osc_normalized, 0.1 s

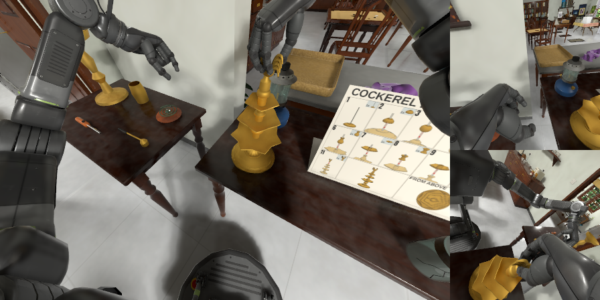R 541 -3 349, 0 0 -100, -45 89 0, 8, tips 16 34 124, 22 52 124, 5 62 126, -13 64 122, -28 55 109. L 613 294 294, -3 -50 -87, -100 7 0, 24, tips 15 -19 125, 15 -74 126, 6 -43 74, -10 -41 66, -21 -39 59. Base. Camera 168 20 501, 61 16 -78, 21 -98 -4

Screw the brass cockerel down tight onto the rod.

[-0.001, 0.004, 0.000, -0.001, 0.001, -0.141, 0.99, 0.000, 0.000, 0.000, 0.000, 0.000, 0.000, 0.000, 0.000, 0.000, 0.000, 0.000, 0.000, 0.000, 0.000, 0.000, 0.000, 0.000, 0.000, 0.000, 0.000, 0.000, 0.49, 0.000, 0.000, 0.000, 0.000, 0.000, 0.000, 0.000, 0.000, 0.000, 0.000, 0.000, 0.000, 0.000, 0.000, 0.000, 0.000, 0.000, 0.000]
